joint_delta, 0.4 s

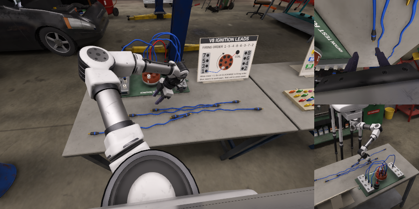R joints -29 109 110 106 -94 -97 8, 699 -49 86, 0 53 -85, -99 -13 -9, 50. Torso joints 687. Base. Head -6 52. Camera 245 -8 611, 61 -6 -79, -11 -99 0

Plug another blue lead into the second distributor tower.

R590472550485498430508501 B500500500
